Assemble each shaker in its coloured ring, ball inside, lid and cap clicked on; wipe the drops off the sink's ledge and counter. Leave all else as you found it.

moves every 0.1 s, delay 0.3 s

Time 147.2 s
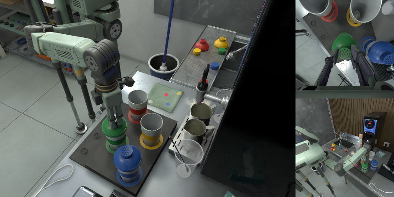C547 R472644365500600499553499415035e406606423

hold
hold
hold
hold
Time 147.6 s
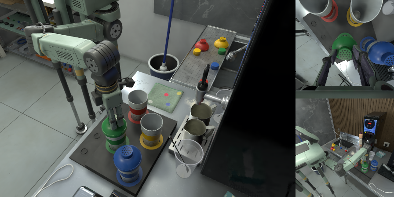C547 R472644365500600500553500415048e406606423

hold
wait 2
R501492500
R502485502
R507480509
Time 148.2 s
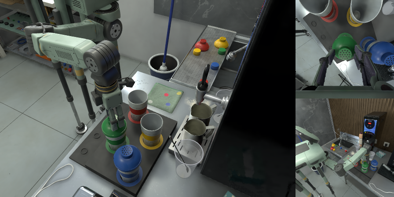C547 R472644365500600500553500415056e406606423

R513481517
R522488528
R530499537
R534506542
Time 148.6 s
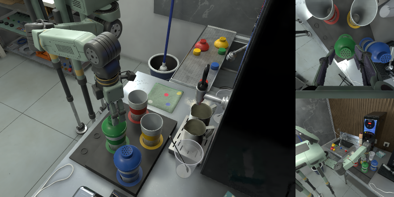C547 R474638367500600500553500415056e408603423

R535507544
R535508545
R535509545
R537509546
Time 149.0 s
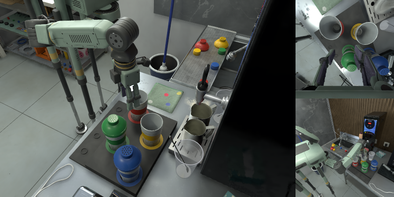C547 R486637383500600500553500415056e409600424

R536508544e518490495
R536508545e523498490
R535508544e527507485
R536509545e530506485
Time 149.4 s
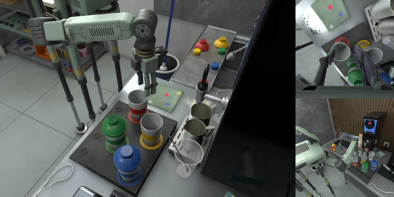C547 R501641402500600500553500415056e413598422

R536508545e534498489
R536508545e539504486
R535508544e542506487
R536509544e544502491
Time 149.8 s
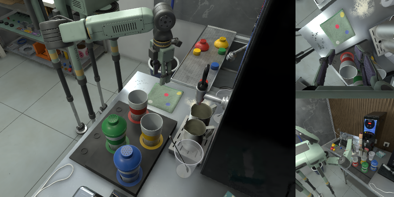C547 R515644420500600500553500415056e424598418

R535508543e548507492
R535508543e550507494
R535508544e552500501
R536508545e553503503
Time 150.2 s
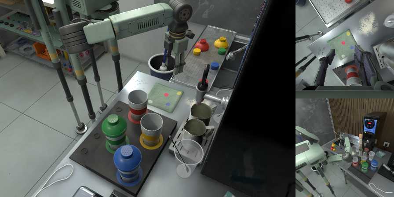C547 R530648439500600500553500415056e442598413

R535508545e556510505
R536509545e555507509
R536508544e553500516
R536508545
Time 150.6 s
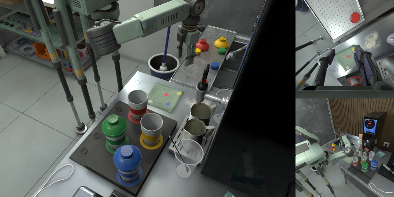C547 R545651458500600500553500415056e464600413

R535508544
R535508544
R535508544
R535508544
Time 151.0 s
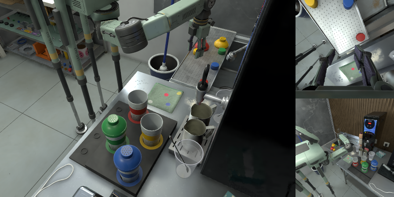C547 R559655477499600500553500415056e487601419

R535507543
R536508544
R536508544
R536508544
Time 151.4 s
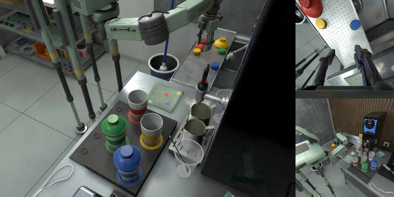C547 R574658496499600500553500415056e506601431

R536508543
R536508543
R536508543
R536508544
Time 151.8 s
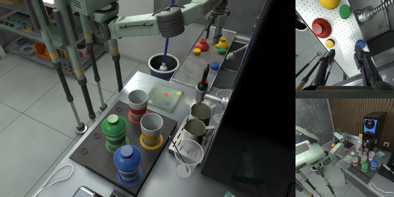C547 R589661515499600500553501415056e523604449

R537508543
R537509543
R534509540
R525513529
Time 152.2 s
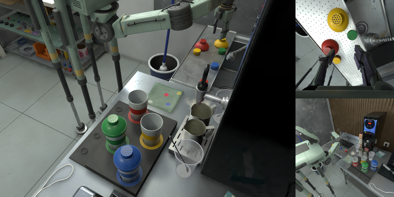C547 R603665533499600500553501415056e535609470

R515515516
R508511505
hold
hold
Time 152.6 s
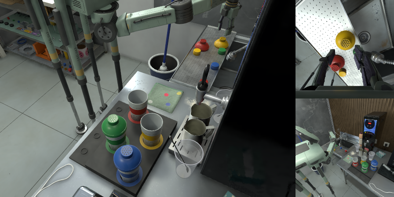C547 R615670548499600500553501415056e541616496

hold
hold
R503510499
R504520499
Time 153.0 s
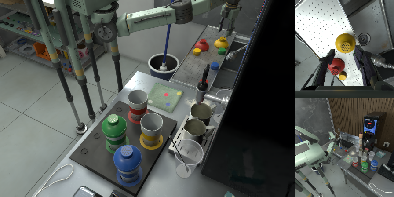C547 R616671549500600500553500415056e541617499

R503524499
R502521499
R500516499
R500510500
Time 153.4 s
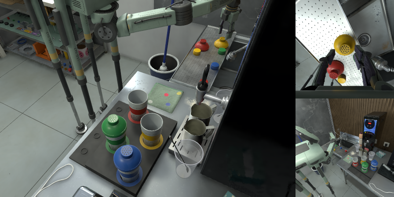C547 R617677549500600500553500415056e541620499

R500504500
hold
R500500500500500500460
R500500500500500500460
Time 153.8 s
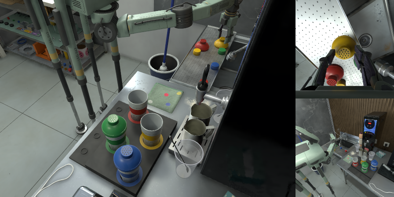C547 R617682548500600500552500415056e542623498

R500500500500500500460
R500500500500500500460
R500500500500500500460
hold
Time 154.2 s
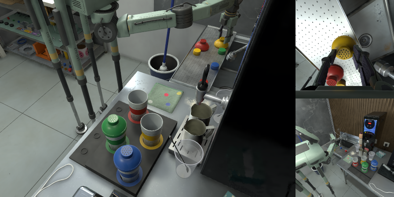C547 R617683548500600500553500415044e542623498

hold
hold
R500492500
R499482499
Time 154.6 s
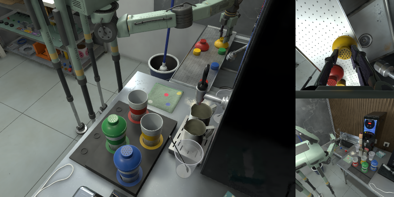C547 R617682549500600500552500415036e542623498

R497468495
R493460489
R488460481e494472476
R482467473
R476476463
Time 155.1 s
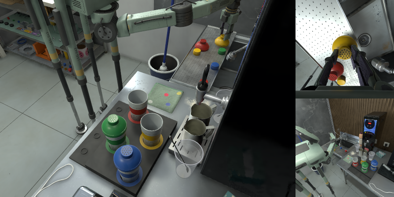C547 R617676548500600500553500415036e541619498

R471483456
R469489452
R467491450
R466492449
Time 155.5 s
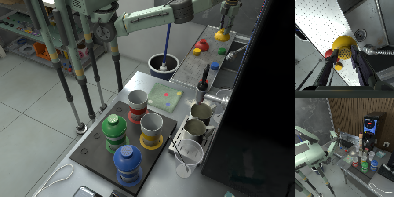C547 R610661537501600500553499415036e538608482

R466492448e472500447
R466492448e470505449
R467492448e467502454
R466491448
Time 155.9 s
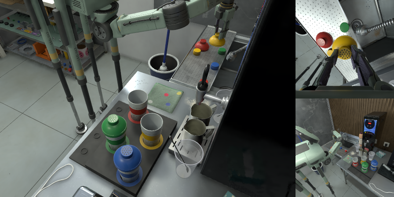C547 R596657517501600500553500415036e527602457

R466491449
R466491448
R466492448
R467492449
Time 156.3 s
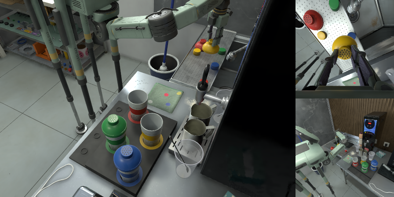C547 R583654495501600500553500415036e513602437

R467492449
R466491448
R466491448
R466491448
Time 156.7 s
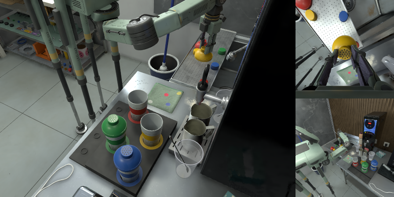C547 R569650474501600500553500415036e494601423

R467492449e454501488
R467492449e454499492
R467491449
R467491449
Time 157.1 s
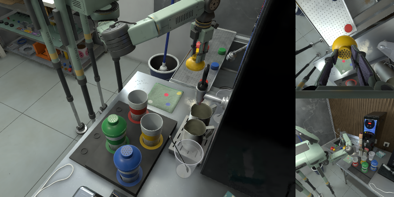C547 R555646452501600500553500415036e474602414

R467492449
R467492450
R467492449
R466491448e468498504
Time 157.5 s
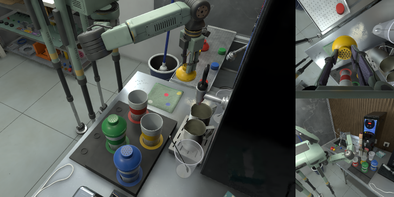C547 R541643430501600501553500415036e455603411

R467491449e472497505
R467491449e476499505
R468492450e479494507
R468492450e482487509
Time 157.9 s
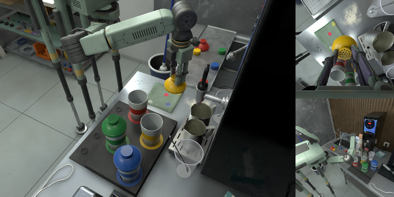C547 R527639409500600501553501415036e440605411

R466491449
R468493452
R471496455
R477501464
